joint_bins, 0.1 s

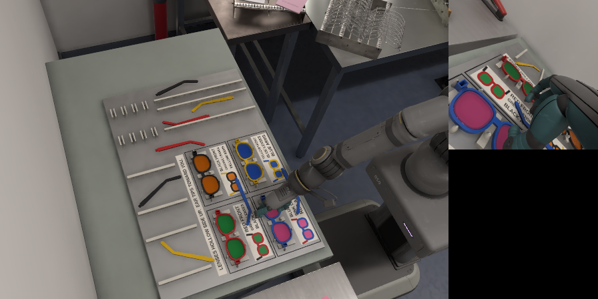R joints -10 24 -21 123 127 17 -131, 515 -43 53, 12 0 -99, 99 2 12, 27, tips 13 12 91, 13 67 92, 5 37 62. Torso joints 568. Base. Camera 864 303 1088, -25 -46 -85, -93 35 9

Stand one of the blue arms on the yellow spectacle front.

131 120 123 141 122 133 124 45 128 131 128 128 125 128 128 128 128 128 128 128 128
